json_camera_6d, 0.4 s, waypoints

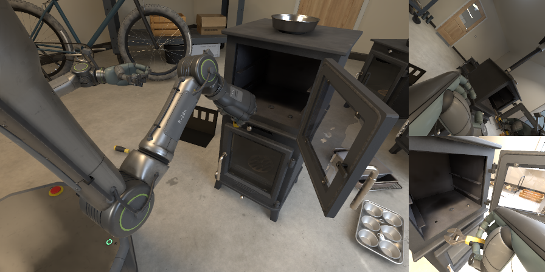R 102 -66 718, 1 41 91, 99 13 -7, 5, tips 21 39 128, 22 70 130, 7 53 75, -12 51 67, -26 50 60. L -228 -227 836, 81 37 -46, -59 46 -67, 19, tips 20 -30 128, 20 -82 130, 7 -51 88, -12 -48 78, -26 -47 71. Camera 921, 3 -81 -59
{"right": {"position": [0.102, -0.066, 0.718], "rotation": [0.142, -0.905, 0.401, 0.990, 0.125, -0.068], "gripper": 0.005, "thumb": [0.021, 0.039, 0.128], "index": [0.022, 0.070, 0.130], "middle": [0.007, 0.053, 0.075], "ring": [-0.012, 0.051, 0.067], "little": [-0.026, 0.050, 0.060]}, "left": {"position": [-0.228, -0.227, 0.836], "rotation": [0.034, -0.808, -0.588, -0.588, 0.460, -0.666], "gripper": 0.019, "thumb": [0.020, -0.030, 0.128], "index": [0.020, -0.082, 0.130], "middle": [0.007, -0.051, 0.088], "ring": [-0.012, -0.048, 0.078], "little": [-0.026, -0.047, 0.071]}}

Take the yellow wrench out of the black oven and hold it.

{"right": {"position": [0.010, -0.109, 0.725], "rotation": [0.076, -0.997, 0.018, 0.958, 0.078, 0.276], "gripper": 0.000, "thumb": [0.024, 0.063, 0.114], "index": [0.027, 0.047, 0.115], "middle": [0.007, 0.053, 0.075], "ring": [-0.012, 0.051, 0.067], "little": [-0.025, 0.049, 0.061]}, "left": {"position": [-0.228, -0.227, 0.836], "rotation": [0.035, -0.808, -0.588, -0.587, 0.460, -0.666], "gripper": 0.020, "thumb": [0.020, -0.030, 0.128], "index": [0.020, -0.082, 0.129], "middle": [0.007, -0.051, 0.088], "ring": [-0.012, -0.048, 0.078], "little": [-0.026, -0.047, 0.070]}}
